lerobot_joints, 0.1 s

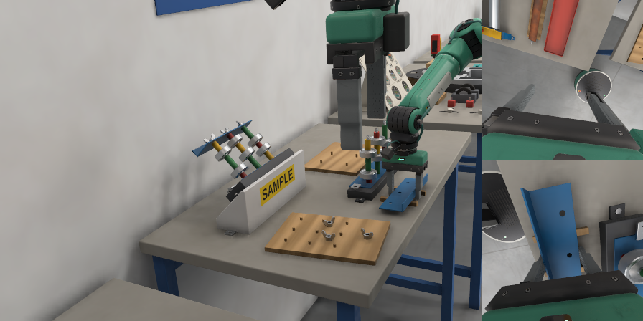R joints 82 50 -114 113 -108 65 -14, 479 -244 16, 0 0 -100, 99 -15 0, 63. L joints 24 110 -5 103 113 -104 11, 392 580 453, 0 0 -100, 0 -100 0, 110. Torso joints 724. Base. Camera 264 1134 611, 43 -84 -32, -90 -43 -10
{"right_j1.pos": 81.5, "right_j2.pos": 50.4, "right_j3.pos": -113.5, "right_j4.pos": 113.3, "right_j5.pos": -108.1, "right_j6.pos": 65.0, "right_j7.pos": -13.6, "right_grip.pos": 57, "left_j1.pos": 23.7, "left_j2.pos": 110.1, "left_j3.pos": -5.5, "left_j4.pos": 103.0, "left_j5.pos": 112.9, "left_j6.pos": -103.8, "left_j7.pos": 10.6, "left_grip.pos": 100, "t1.pos": 724.5, "forward.pos": 0.0, "left.pos": 0.0, "turn_left.pos": 0.0}

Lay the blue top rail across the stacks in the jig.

{"right_j1.pos": 81.5, "right_j2.pos": 50.5, "right_j3.pos": -113.5, "right_j4.pos": 113.3, "right_j5.pos": -107.9, "right_j6.pos": 64.9, "right_j7.pos": -13.8, "right_grip.pos": 25, "left_j1.pos": 23.8, "left_j2.pos": 110.1, "left_j3.pos": -5.5, "left_j4.pos": 103.0, "left_j5.pos": 112.9, "left_j6.pos": -103.8, "left_j7.pos": 10.6, "left_grip.pos": 100, "t1.pos": 724.5, "forward.pos": 0.0, "left.pos": 0.0, "turn_left.pos": 0.0}
